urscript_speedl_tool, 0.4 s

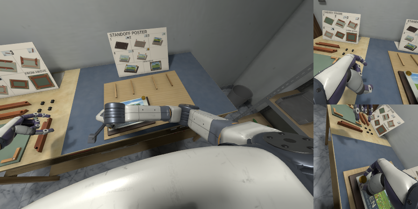R -245 516 215, 0 100 0, -87 0 50, 15, tips 16 25 124, 15 65 126, 7 44 69, -10 42 62, -22 41 56. L -485 434 190, 48 77 42, 66 0 -75, 38, tips 11 -9 124, 21 -88 125, 5 -36 72, -9 -34 63, -20 -35 59. Base. Head -15 56. Camera 584, 0 83 56, 100 0 0

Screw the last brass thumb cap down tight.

speedl(in_tool([0.000, 0.000, 0.000, 0.00, 0.00, 0.00]), a=5) # right
rq_move(235) # right
set_thumb([-0.039, 0.020, 0.000]) # right
set_index([0.039, -0.017, 0.000]) # right
set_middle([0.000, 0.000, 0.000]) # right
set_ring([0.000, 0.000, 0.000]) # right
set_little([0.000, 0.000, 0.000]) # right
speedl(in_tool([0.000, 0.000, 0.000, 0.00, 0.00, 0.00]), a=5) # left
rq_move(156) # left
set_thumb([0.000, 0.000, 0.000]) # left
set_index([0.000, 0.000, 0.000]) # left
set_middle([0.000, 0.000, 0.000]) # left
set_ring([0.000, 0.000, 0.000]) # left
set_little([0.000, 0.000, 0.000]) # left
set_base([0.000, 0.000, 0.000])
set_head([0.00, 0.00])
